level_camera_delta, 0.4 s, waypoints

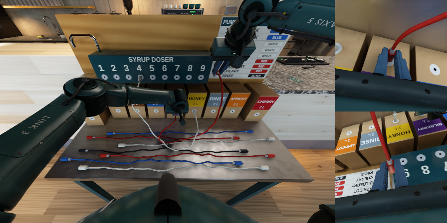R 194 165 427, 1 87 50, -100 1 1, 14. L 46 437 479, 0 86 51, -100 1 -1, 14. Base. Head 0 41. Camera 1303, 0 66 75, 100 0 0

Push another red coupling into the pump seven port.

R500501501500500500486 L499499514502500500486 B500500500
